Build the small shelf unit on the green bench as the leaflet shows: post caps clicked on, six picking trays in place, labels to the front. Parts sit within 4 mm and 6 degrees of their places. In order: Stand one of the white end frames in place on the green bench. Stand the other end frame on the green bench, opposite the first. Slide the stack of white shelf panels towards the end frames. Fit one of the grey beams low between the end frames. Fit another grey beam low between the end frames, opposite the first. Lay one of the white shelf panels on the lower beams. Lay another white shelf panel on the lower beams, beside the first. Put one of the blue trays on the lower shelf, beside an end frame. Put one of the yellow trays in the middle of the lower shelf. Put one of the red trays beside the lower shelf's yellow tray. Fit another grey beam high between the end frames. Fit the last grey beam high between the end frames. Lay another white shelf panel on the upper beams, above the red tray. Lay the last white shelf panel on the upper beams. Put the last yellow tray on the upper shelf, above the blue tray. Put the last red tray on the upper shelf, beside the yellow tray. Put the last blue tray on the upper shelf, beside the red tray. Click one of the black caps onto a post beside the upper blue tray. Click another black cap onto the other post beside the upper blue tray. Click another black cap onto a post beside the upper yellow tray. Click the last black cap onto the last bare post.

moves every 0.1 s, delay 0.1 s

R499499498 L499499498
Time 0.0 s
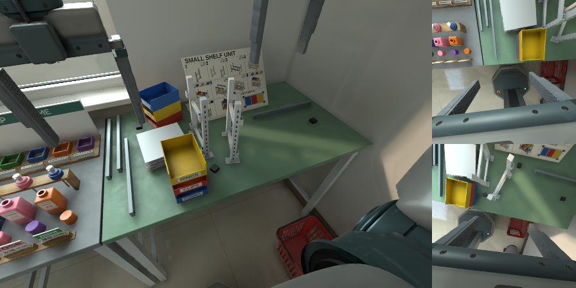C544 R538539366500600500590500544128e607478318 L449552314500600500590500544128e376511281 E474545

R500497498 L500497498
R500492498e498493502 L500492498e500494501
R500484499e498485502 L500484499e500486501
R499475498e498476502 L500476499e500478501
R499468498e497471501 L499469498e500472500
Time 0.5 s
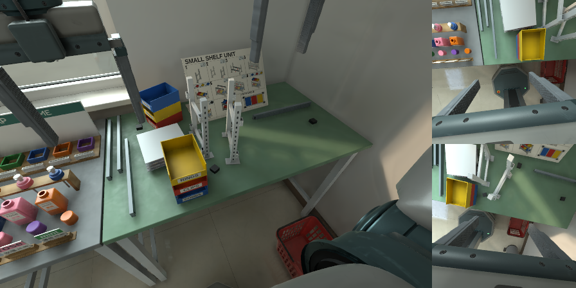C545 R538538366500600500590500544128e607477317 L449551314500600500590500544128e376509280 E474545

R499465498e497470501 L499466498e501470500
R500466498e497470501 L499467498e500471500
R500468498e497471501 L500468499e500472501
R500471499e498472502 L500471499e500474501
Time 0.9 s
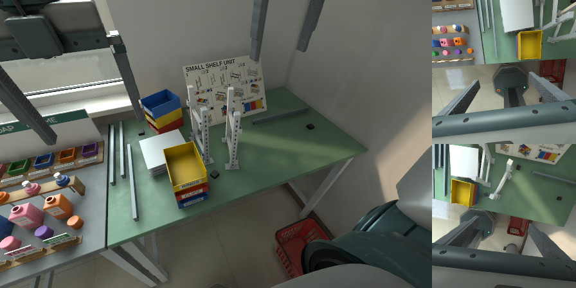C544 R538537366500600500590500544128e607477317 L449550314500600500590500544128e377508280 E474545

R499471499e498472502 L500471499e500474501
R499472499e498472502 L499472498e499474501
R499470498e498471502 L499471498e500473500
R499471498e498472502 L499471498e500473500
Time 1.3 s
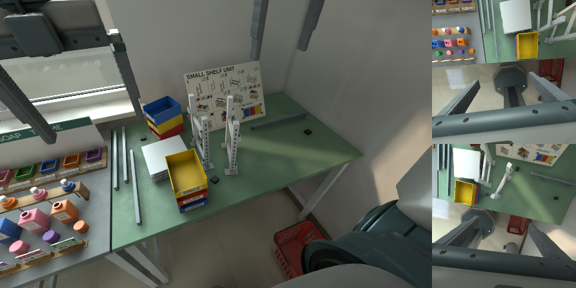C544 R538537366500600500590500544128e607478317 L449550314500600500590500544128e377510280 E474545

R499471498e498473502 L500472498e500474501
R500475498e499474503 L500475498e499476501
R500480498e499476503 L500481499e498480502
L499488499
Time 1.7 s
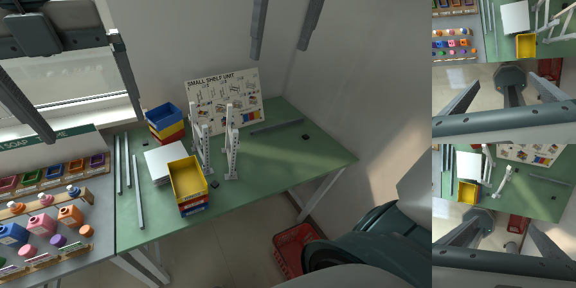C544 R538537366500600500590500544128e607477317 L450550314500600500590500544128e377509280 E474545

hold
L499498498
hold
hold
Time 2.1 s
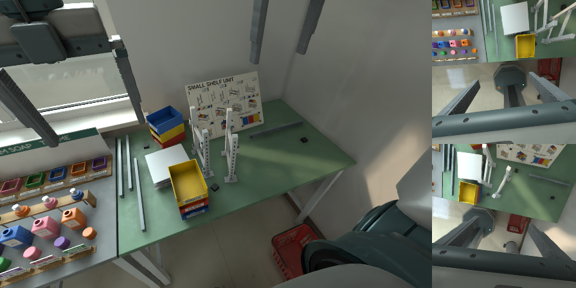C544 R538539366500600500590500544128e607478317 L449551314500600500590500544128e376510280 E474545

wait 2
L500499500501500499500
L502500503502500498500
L504502506504501497500
L506503510505501496500e497504500
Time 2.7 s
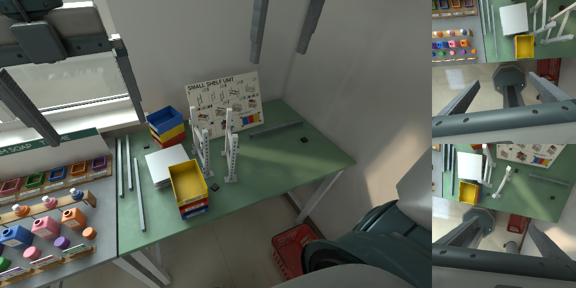C544 R538539366500600500590500544128e607478317 L450552315501600501590498544128e376511280 E474545

L507503514507502495500e496504499
L509504519509502494500e495505498
L511504523511503493500e494507498
L513503527513504492500e493509498
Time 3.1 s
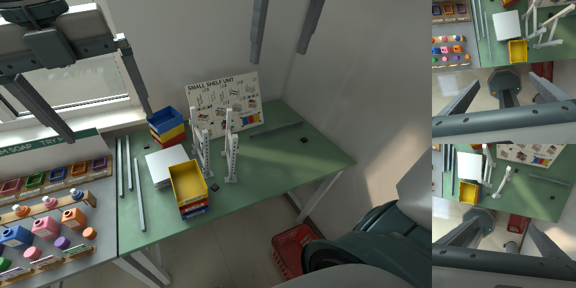C544 R538539366500600500590500544128e607478317 L453554321508599510591489541128e375512280 E474545

R499498499 L514501531515505491500e492511498
L515500535518506490500e492511497
L517497538520507490500e490512496
L517494540522508489500e489513495
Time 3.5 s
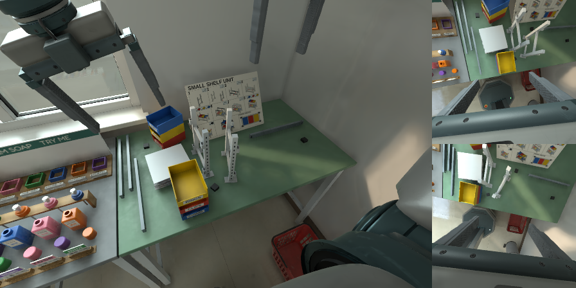C544 R538539366500600500590500544128e607478317 L458554332519595526591473532128e372515279 E474545

L518490541524509489500e489514495
L518485542526510489500e488515494
L519480541528512490500e488516494
L519475540531513491500e488517494
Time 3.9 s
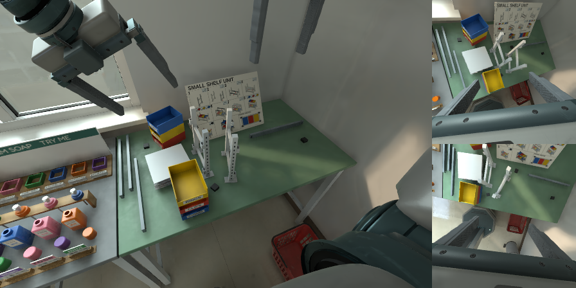C544 R538539366500600500590500544128e607478317 L464550346533582548589457512128e369519277 E474545

L520469536533514492500e487517493
L520465531535515492500e486519492
L520460525537517493500e486520491
L520456517538518495500e485522491
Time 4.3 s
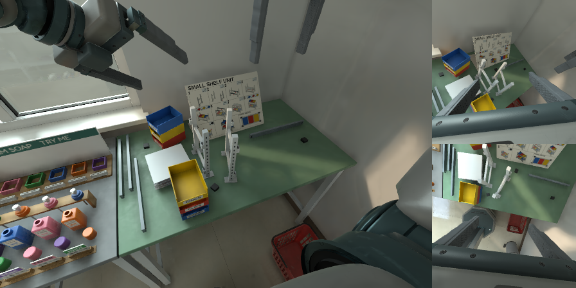C544 R538539366500600500590500544128e607478317 L471540358548557567585451480128e365524275 E474545

L520454508540519497500e486522491
L520452498541520498500e486522490
L521454487543521499500e486523489
L521455475544522500500e486523488
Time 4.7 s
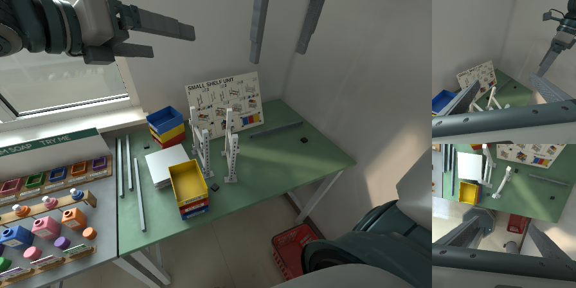C544 R538539366500600500590500544128e607478317 L477526359565524572575466443128e361530272 E474545

L521458463545522502500e487522488
L521460452546523504500e487518487
L520464442549523506500e489513487
L519468433552523509500
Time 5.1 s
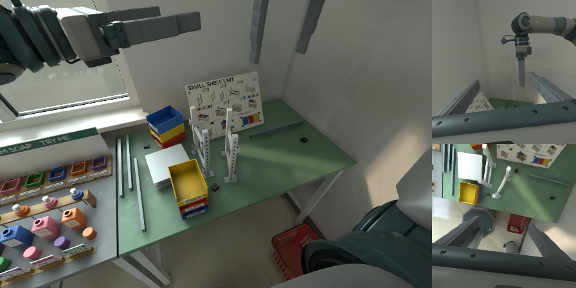C544 R538539366500600500590500544128e608478317 L484513347581493558558505419128e357535268 E474545

L518475425555523513500
L516484419557523516500
L513496416558523519500
L510511416558523521500
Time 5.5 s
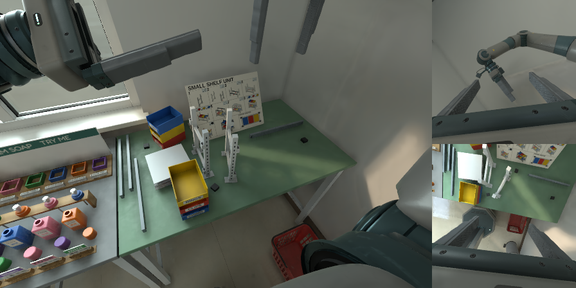C544 R538539366500600500590500544128e608478318 L490506323595481527532563429128e354535263 E474545

L505527419557523523500e495487486
L499541425555524524500e495489487
L491554433552524526500e495490487
L482564443549525528500
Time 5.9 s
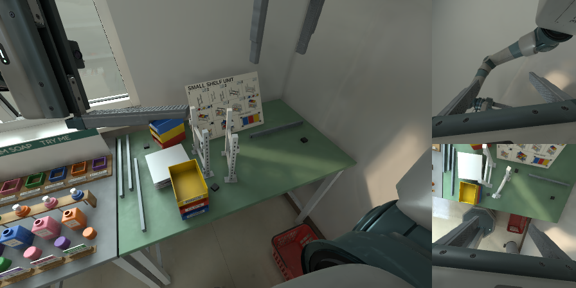C544 R538539366500600500590500544128e607478318 L491517298600501495498597477128e352531258 E474545

L473570453546525529500
L465573463543524530500
L456573474539524531500
L449571483536523531500
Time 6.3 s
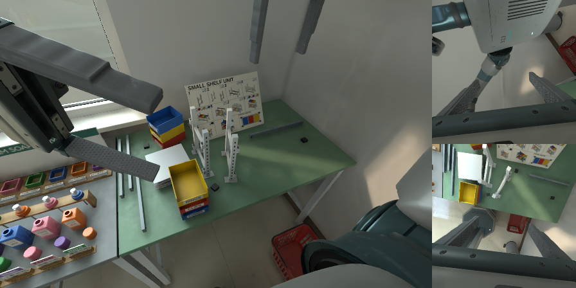C544 R538539366500600500590500544128e607478318 L481540285590539479468590530128e350527253 E474545

L443567491532522532500
L438560498528520532500e498491490
L435552503525518531500
L434544508522517531500
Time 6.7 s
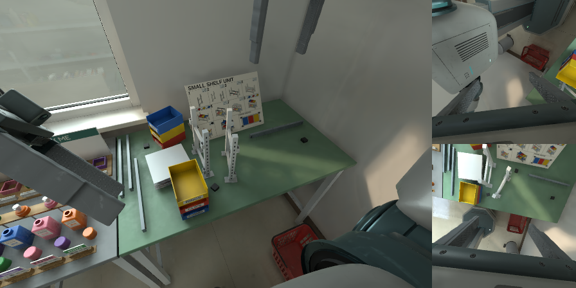C544 R538539366500600500590500544128e607478318 L462561283565573480453559565128e349524249 E474545

L434536510519515530500
L435528512516514528500
L438521512514512526500
L442515512512510525500
